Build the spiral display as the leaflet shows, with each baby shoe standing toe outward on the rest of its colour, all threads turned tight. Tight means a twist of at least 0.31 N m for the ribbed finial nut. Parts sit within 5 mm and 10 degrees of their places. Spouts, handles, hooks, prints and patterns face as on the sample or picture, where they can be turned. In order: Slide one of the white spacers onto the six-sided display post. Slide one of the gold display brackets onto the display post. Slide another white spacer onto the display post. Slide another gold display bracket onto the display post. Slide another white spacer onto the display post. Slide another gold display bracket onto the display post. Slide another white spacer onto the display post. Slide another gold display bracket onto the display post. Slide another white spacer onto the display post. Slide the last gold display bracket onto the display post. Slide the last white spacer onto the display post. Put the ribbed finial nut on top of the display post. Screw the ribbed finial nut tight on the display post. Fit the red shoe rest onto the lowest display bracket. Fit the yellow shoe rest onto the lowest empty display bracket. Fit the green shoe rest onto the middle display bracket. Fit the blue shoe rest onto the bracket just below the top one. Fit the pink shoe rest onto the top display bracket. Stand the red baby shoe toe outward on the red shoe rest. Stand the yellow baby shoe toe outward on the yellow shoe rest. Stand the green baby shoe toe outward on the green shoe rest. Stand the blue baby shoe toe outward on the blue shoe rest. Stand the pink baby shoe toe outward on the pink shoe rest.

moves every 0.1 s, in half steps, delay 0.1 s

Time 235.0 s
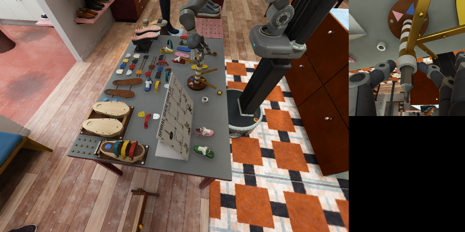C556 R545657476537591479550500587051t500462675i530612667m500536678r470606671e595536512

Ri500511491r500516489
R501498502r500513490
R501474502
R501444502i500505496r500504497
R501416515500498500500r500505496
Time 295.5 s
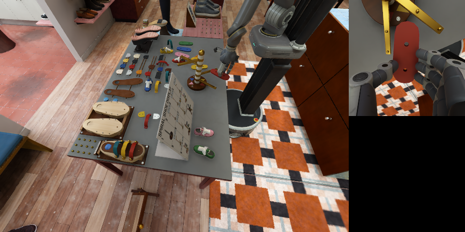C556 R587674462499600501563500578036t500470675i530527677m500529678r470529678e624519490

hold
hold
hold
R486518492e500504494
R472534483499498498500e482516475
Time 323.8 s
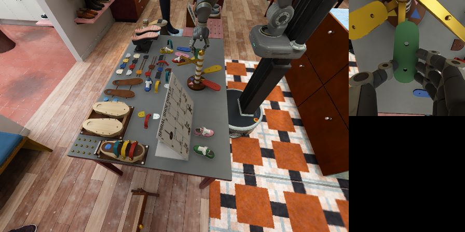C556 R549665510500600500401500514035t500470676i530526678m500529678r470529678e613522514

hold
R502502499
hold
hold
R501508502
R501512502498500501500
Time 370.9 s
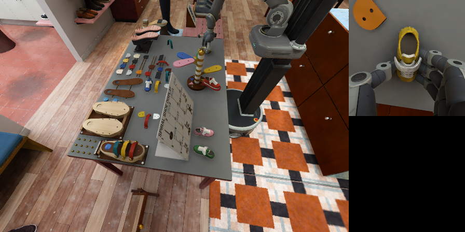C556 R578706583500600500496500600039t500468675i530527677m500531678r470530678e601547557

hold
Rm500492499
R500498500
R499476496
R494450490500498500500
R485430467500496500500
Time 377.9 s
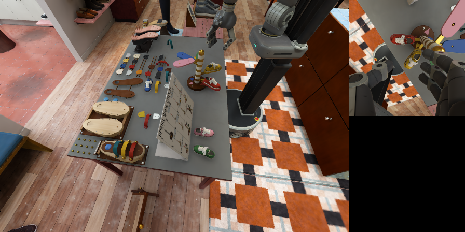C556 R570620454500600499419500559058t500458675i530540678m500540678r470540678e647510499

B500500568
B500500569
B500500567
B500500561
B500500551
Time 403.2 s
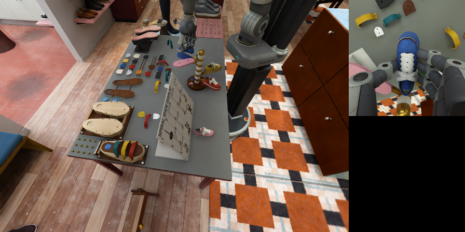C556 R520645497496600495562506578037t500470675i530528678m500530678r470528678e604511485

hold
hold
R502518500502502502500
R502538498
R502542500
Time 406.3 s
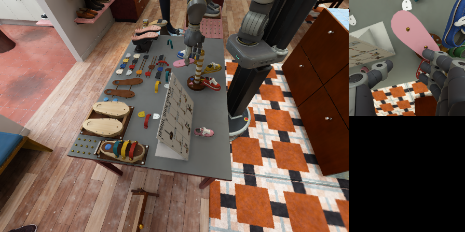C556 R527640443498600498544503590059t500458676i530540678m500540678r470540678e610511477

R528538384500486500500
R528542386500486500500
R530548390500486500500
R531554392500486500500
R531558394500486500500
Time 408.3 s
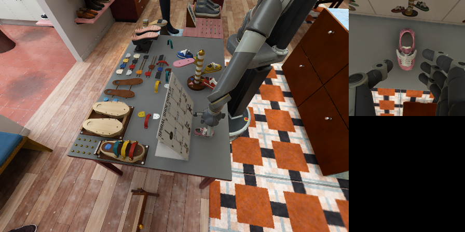C556 R550693363500600500511500599059t500458676i530540678m500540678r470540678e600550416

R500502502
R500504500
hold
hold
hold
R506522500500498502500
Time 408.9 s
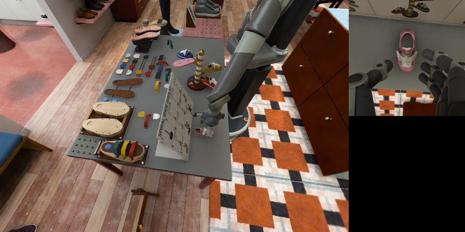C556 R549694363500600500511500599059t500458676i530540678m500540678r470540678e599550416

R510544500
R510550500500498500500
R506544500t500504500i500496500m500496500r500496500
R502532502t500512500i500488500m500488500r500488500
R502524502i500488500m500488500
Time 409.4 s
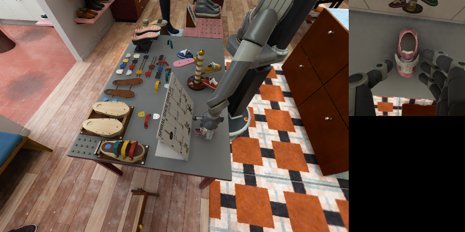C556 R551704363500600501510499600056t500459676i530538678m500539678r470538678e597557412

Rt500512500i500488500m500488500r500488500
R504504502t500501500i500500499m500499500r500501500
Rt500505498i500500499m500497498r500500499
Rt500509497i500498499m500495498r500498499
R504498502t500510497i500496499r500496499
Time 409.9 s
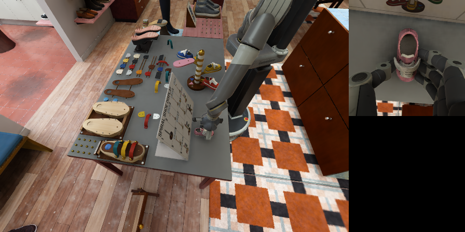C556 R550706363500600500510500600040t500468675i530529678m500531678r470530678e597558411

R504476504500498500500t500511497i500495499m500492498r500494499
R500450510500490500500i500495499
R494432528500472500500r500494499
R487426544500454500500i500495499
R481430554502444500500
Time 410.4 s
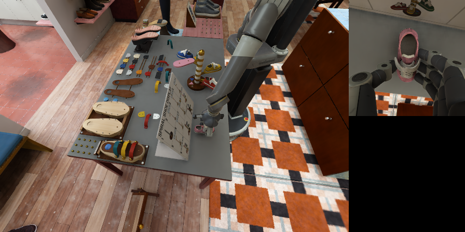C556 R549694367500600500494500600038t500469675i530528678m500530678r470528678e597546420

R481436558502442500500
R483442558502440500500
R483444560502438500500e445478557
R481446560502438500500
R479450560502438500500
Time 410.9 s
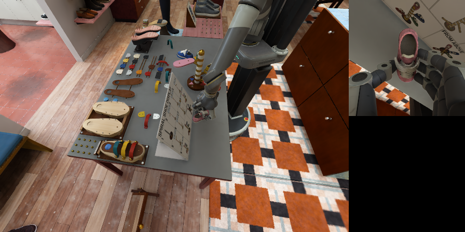C556 R543677383499600500440500580037t500469675i530527677m500530678r470528678e592531439

R481454560502438500500
R483454560502438500500
R481456562502438500500
R481458562502436498500
R481460560502436498500
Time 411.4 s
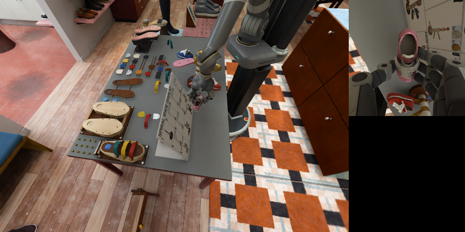C556 R537664400499600500405499531037t500469675i530527677m500530678r470528678e590522457

R481462560502436500500
R481464562502436500500
R481464562500436500500
R479464562500436498500
R479466562502436498500
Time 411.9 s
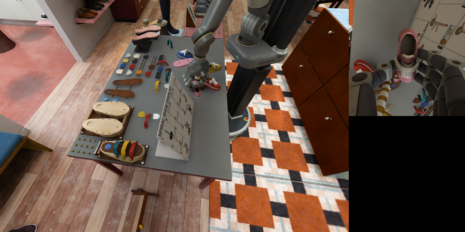C556 R530653418499600500405499470037t500469675i530527677m500530678r470528678e593516472

R481468562502436500500
R481470560502434500500
R481470560502434500500
R479470562500434500500
R481472564500434500500
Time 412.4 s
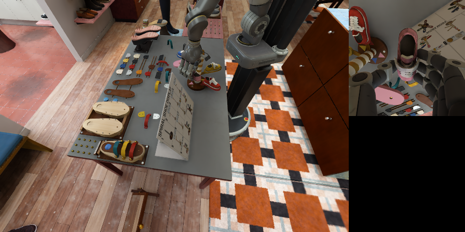C556 R524644435499600500441500419036t500470675i530527677m500529678r470527678e598513482

R481472564502434500500
R481474562502434500500
R479474562502434500500
R481474564502434500500
R481476560500436500500
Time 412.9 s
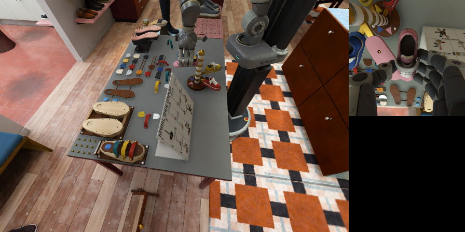C556 R517637452499600500500500400036t500470675i530527677m500529678r470527678e602511488

R485482550500446500500
R489488538502460500500
R496492520502478500500
hold
hold
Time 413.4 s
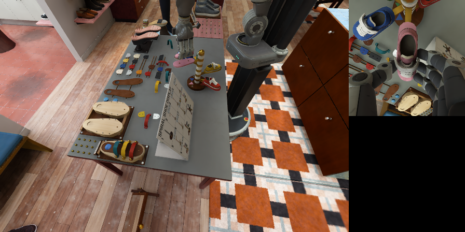C556 R514633463499600500537501407036t500470675i530527677m500529678r470527678e603511490

hold
hold
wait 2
R506498500t500510498i500495499m500493499r500496499
hold
hold
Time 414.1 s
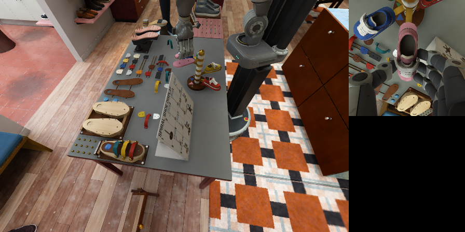C556 R514633463499600501537501407036t500470675i530527677m500529678r470527678e603511490

hold
R504524504498504500500
R504546506498508502500t500510497i500494498m500492498r500495498
R502548504498506502500
R502536500
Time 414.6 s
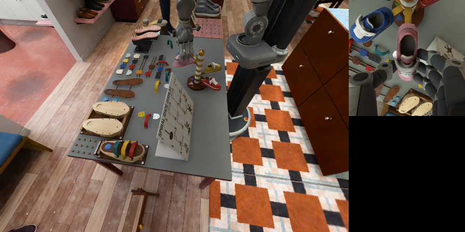C556 R514639463499600500533500406036t500470675i530527677m500529678r470526677e599512490

R504524500500500500500
R504516502t500508498i500496499m500494499r500498500
R504508502t500503500i500499500m500498500r500499500
Rt500499500i500501500m500501500r500501500
Rt500497500i500502500m500502500r500502500
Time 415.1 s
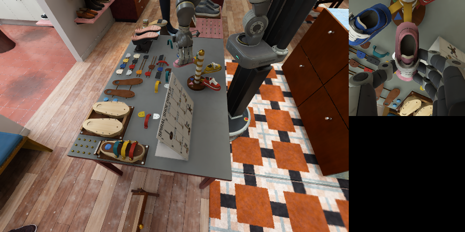C556 R514644463498600500533501405036t500470675i530527678m500530678r470526677e597513490

Rt500496500i500503500m500503500r500504500
Rt500495500i500504499m500504499r500505500
Rt500492500i500507500m500507499r500510501
Rt500492500i500507500m500505499r500510501
Rt500495500m500503500r500507501
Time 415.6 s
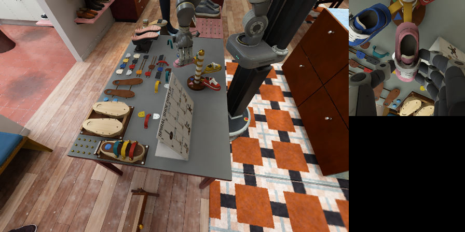C556 R514645463499600500533500405050t500463675i530534677m500536678r470534677e596513491

Rt500499501r500502501
hold
hold
R504470500t500491500i500510501m500509501r500509500
R504440502t500482500i500518501m500517501r500517500
R514412506t500475499i500525500m500524500r500525500
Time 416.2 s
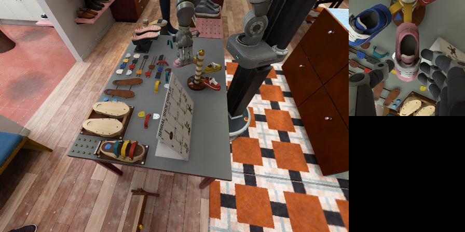C556 R514640463499600500533501405062t500457676i530542678m500542678r470542678e601512490

R526396510t500478500i500520500m500520500r500521500
R536390512
R542390515500500498500
R546392517500500496500
R544394517
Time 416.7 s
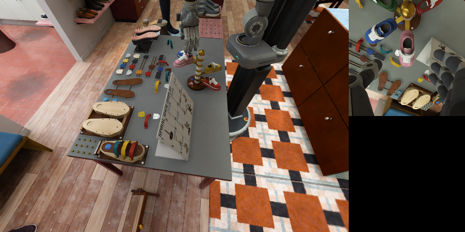C556 R521612466498600500533500405108t500433676i530565679m500565679r470565678e625508488

R538410515
R528436512
R516466508502500496500
hold
hold
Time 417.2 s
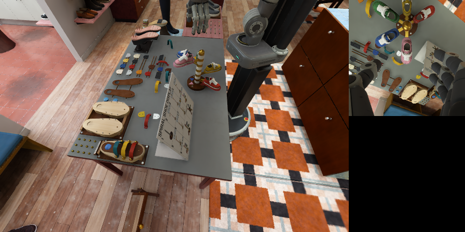C556 R528594468500600500533500405109t500432676i530565679m500565679r470566678e634508487

hold
hold
hold
R504500504
hold
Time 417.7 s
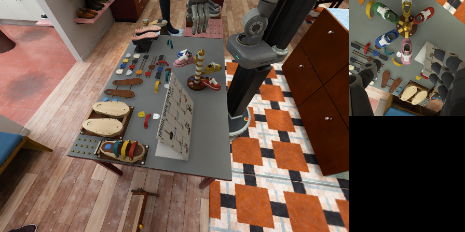C556 R528594468500600500533500405109t500432676i530565679m500565679r470566678e633508487

hold
hold
hold
hold
hold
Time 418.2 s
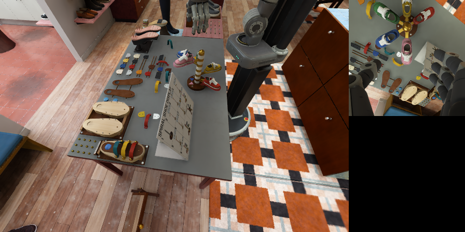C556 R528594469500600500533500405109t500432676i530565679m500565679r470566678e633508487

done
